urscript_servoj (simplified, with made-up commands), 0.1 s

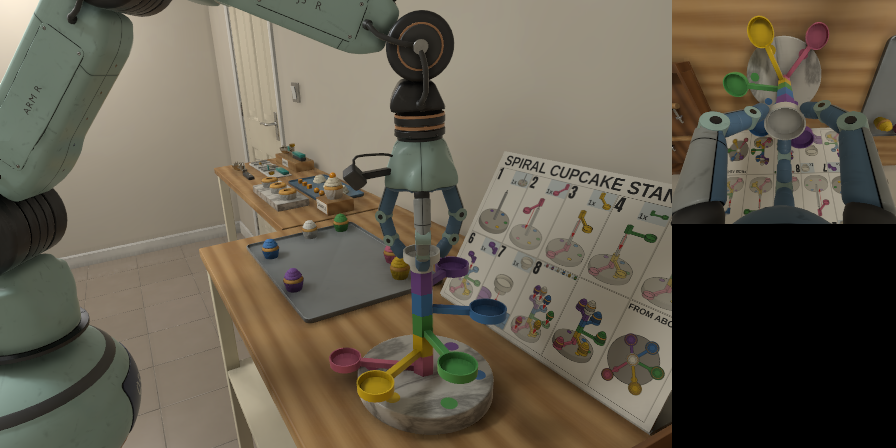R joints 31 29 83 3 65 -88, 478 -279 1093, 0 1 -100, 55 83 1, 41, tips 0 -27 146, 26 14 146, -25 15 146. Torso joints 314. Base. Camera 140 -759 1344, 39 86 -33, 90 -44 -8
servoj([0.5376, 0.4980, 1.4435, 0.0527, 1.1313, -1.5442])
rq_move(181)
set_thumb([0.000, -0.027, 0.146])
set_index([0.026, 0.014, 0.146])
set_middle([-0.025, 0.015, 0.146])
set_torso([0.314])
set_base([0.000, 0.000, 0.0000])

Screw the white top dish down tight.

servoj([0.5384, 0.4995, 1.4405, 0.0533, 1.1311, -1.0986])
rq_move(208)
set_thumb([0.000, -0.020, 0.144])
set_index([0.014, 0.009, 0.142])
set_middle([-0.015, 0.007, 0.143])
